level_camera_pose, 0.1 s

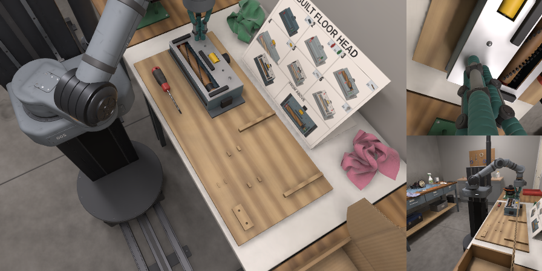R -14 795 783, 0 100 -1, 17 -1 -99, 9. Base. Camera 894, 0 89 45, 100 0 0
R496699446500600499517499401009 B500500500

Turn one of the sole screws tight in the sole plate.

R496699446500600500465500406000
